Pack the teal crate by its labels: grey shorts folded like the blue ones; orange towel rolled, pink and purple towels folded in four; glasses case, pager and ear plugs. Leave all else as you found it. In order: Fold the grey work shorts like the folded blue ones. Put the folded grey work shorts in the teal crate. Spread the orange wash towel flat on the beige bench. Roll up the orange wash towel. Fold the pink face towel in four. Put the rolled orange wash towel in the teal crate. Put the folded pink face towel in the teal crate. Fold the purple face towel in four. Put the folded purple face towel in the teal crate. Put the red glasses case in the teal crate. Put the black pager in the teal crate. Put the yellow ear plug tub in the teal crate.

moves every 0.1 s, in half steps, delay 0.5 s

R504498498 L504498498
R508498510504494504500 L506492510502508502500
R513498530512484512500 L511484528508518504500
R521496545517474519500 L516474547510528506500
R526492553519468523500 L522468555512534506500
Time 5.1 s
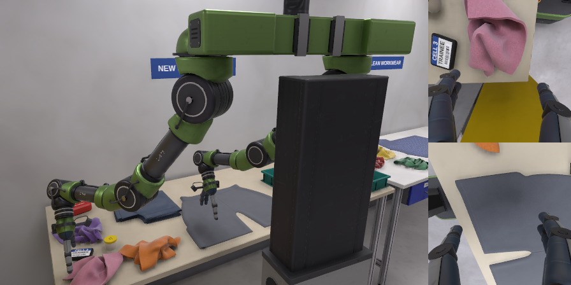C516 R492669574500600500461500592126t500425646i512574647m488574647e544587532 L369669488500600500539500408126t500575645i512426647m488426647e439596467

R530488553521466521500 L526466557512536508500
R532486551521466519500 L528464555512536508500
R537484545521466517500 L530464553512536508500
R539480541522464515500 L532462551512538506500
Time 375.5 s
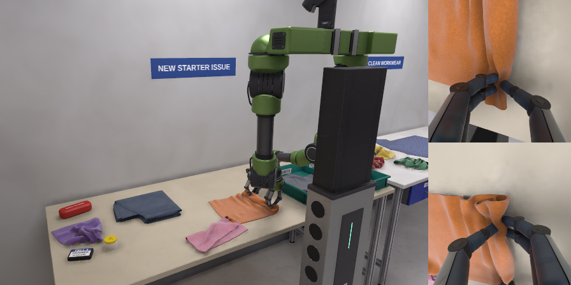C516 R551691664487599492585515550005t500490643i512512645m488513645e624612612 L574691627484598491585518550003t500510643i512489645m488489645e546615542

R480484487519500469500i500493498 L478486487519500469500
R478486485519500469500 L478488485519500469500
R476488485519500469500t500507497 L478490485519500469500
R476492485519500469500m500494498 L479494483519500469500
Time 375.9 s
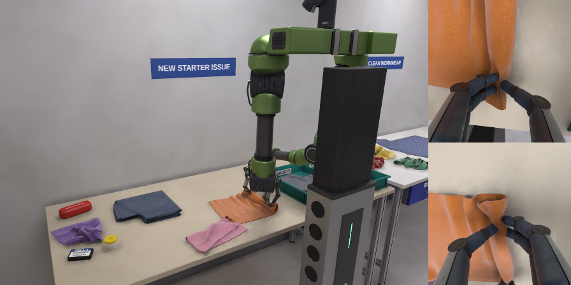C516 R550688663498600499586502551005t500490643i512512646m488512645e623612611 L573688626498600499586502551003t500510644i512490645m488489645e544616535

R476496485519500469500 L476498485519500469500
R477500483519500471500 L477500483519500471500i500506498
R477500483519500471500 L476502485519500471500
R477504483517500473500 L476504485517498473500
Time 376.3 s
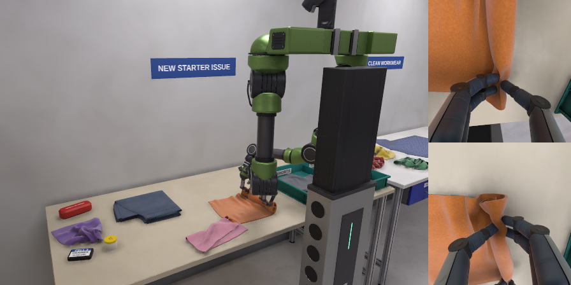C516 R547686661518598511584479550005t500490644i512511646m488512645e617611610 L569686624518598510584479550003t500510644i512490645m488490645e545615526

R478506485515500474500 L478508487515498474500
R478508485515500476500 L480510487515500476500
R478510485515500476500t500506498 L480512487515500476500
R476516485515500476500 L478518485515500476500
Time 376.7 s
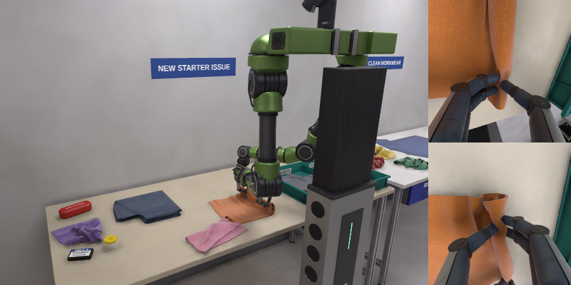C516 R543686659535592521579460546004t500490643i512512646m488512646e609608611 L566686622535591520579460546003t500510644i512490645m488490645e547614522

R476520485513500478500 L477522483513500478500
R482516487 L482518487
L490510494504500492500
R500502496502500498500t500506498
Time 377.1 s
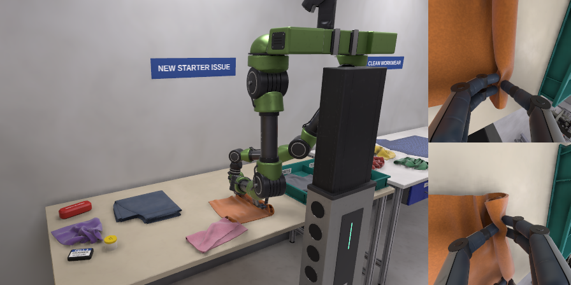C516 R540687657546585527573447543004t500491643i512512646m488512646e602605612 L563687621546585527573447543003t500510644i512491645m488490645e549614522

hold
hold
Ri500492497
hold
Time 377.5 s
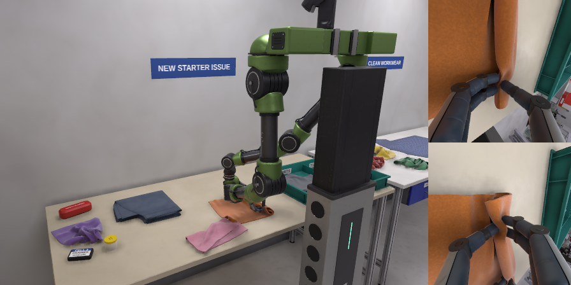C516 R536690655555577532566436539004t500491643i512512646m488512646e590598613 L559690619555577532566436539002t500510644i512491645m488490644e550615526

hold
L504498500
hold
R504498500
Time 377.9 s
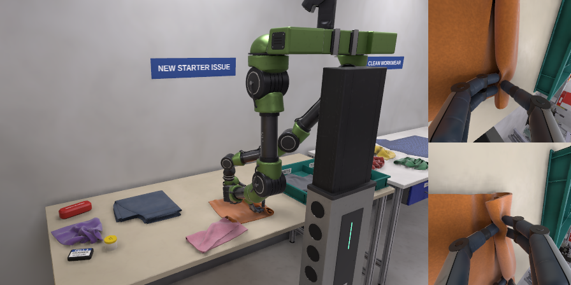C516 R536690655555577533566436539004t500491643i512512646m488512646e589598613 L559690619555576533566436539002t500510644i512491645m488490644e549615526

hold
hold
hold
R500500498496500506500 L500498498496500510500
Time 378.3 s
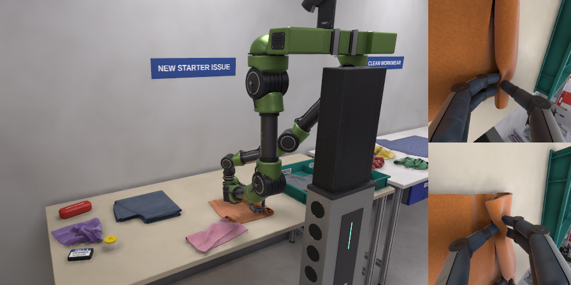C516 R536690655555577533566436539004t500491643i512512646m488512646e589598613 L559690619555577533566436539002t500510644i512491645m488490644e549615526

R500498498494500512500i500493497 L500498498489500520500
R500498498491500516500t500504499i500494498m500495499 L500498498485500526500
R500496498489500518500m500496499 L500496498483500529500
R500498496489500518500t500502499i500496498m500497499 L500496498483500529500t500496499i500503499m500502500
R498498496489500520500t500496501i500501500m500502500 L500496498483500529500t500503500i500497500m500497501
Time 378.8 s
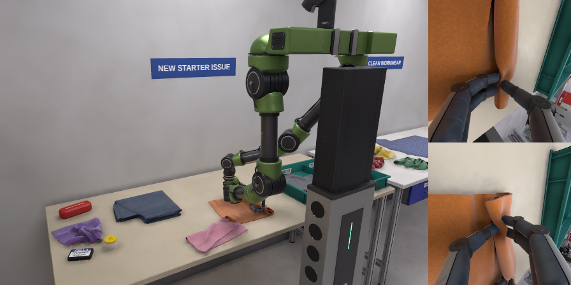C516 R536690655555577533566436539004t500491643i512512646m488512646e589598613 L560690619555577533566436539002t500510644i512491645m488490644e549615526

R496498496487500522500t500492501i500505500m500505500 L498498496485500528500t500507502i500494501m500494502
R496496496487500522500t500493501 L496496496485500526500t500508502i500493501m500493502
R494496496487500524500t500491501i500507500m500506500 L494496496487500524500t500508501i500493501m500493501
R494496494485500524500t500495500 L492496496487500522500
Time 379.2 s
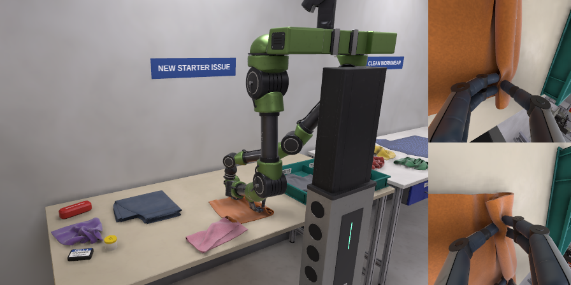C516 R536690655548583529571444542005t500490644i512512646m488512646e595602613 L559690618544586526574449544002t500510644i512491645m488490645e550614523

R488496492483500529500t500495500i500505500m500505500 L486496492485500524500t500505500i500495500m500495500
R484496487481500531500t500496500i500504500m500504500 L482496487485500528500t500504500i500496500m500496500
R480494485481500533500t500495500i500505500m500506500 L478494485485500528500t500506500i500494500m500494500
R480492485481500531500t500496500i500505500 L478492485485500526500t500504500i500496500m500496500
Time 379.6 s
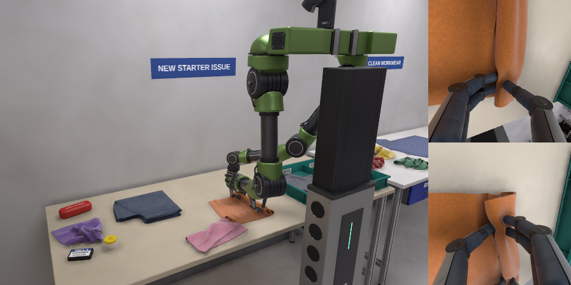C516 R535690654539589523577455545016t500483645i512516646m488516646e601605612 L558690618530594518581465547015t500517645i512484646m488484647e549614521

R480486487483500527500t500495500i500506500m500505500 L480486485485500524500t500506500i500494500m500494500
R484480489485500524500m500504500 L484478487487500520500t500504500i500496500m500496500
R492472494489500518500t500494500i500506500m500506500 L492472494491500516500t500506500i500493500m500493500
R504468500494500512500t500496500i500504500 L504468500t500503500i500496500m500496500
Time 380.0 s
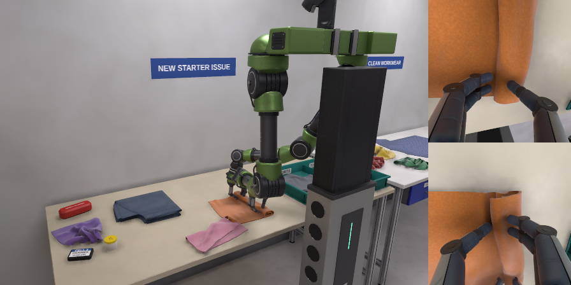C516 R533689653526595515582470548027t500477645i512521646m488521646e605607612 L556690617519597511584478549026t500522645i512479647m488479647e548614521

R510466502496500508500t500493500i500507500m500507500 L510466504t500507500i500493500m500493500
R514468504496500506500 L512468504
R512474504 L510476504498500502500
Li500498500m500498500
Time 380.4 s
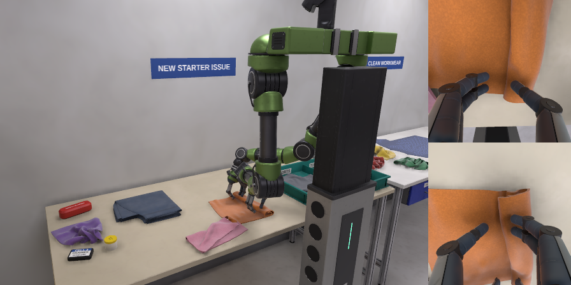C516 R529687650509599505586490551040t500471645i512528647m488528646e610609611 L552687614505600503586494551039t500529645i512473647m488473647e547614520

R504494500 L504494500
Li500499500
hold
hold
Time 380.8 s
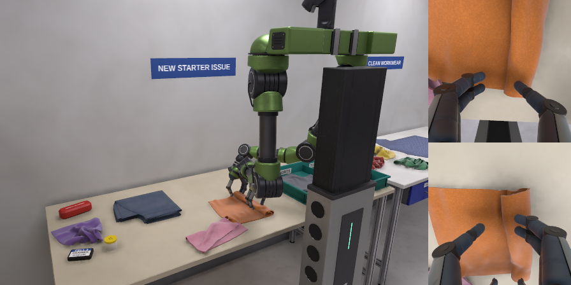C516 R530682651504600502586495551053t500464645i512534647m488534646e613610611 L553682615502600501586498551052t500535645i512466647m488466647e546614520

L504500500
R506500500 L506500502 B500502500
R510500504 L510500504 B500504500
R514500506 L514498506 B500507500
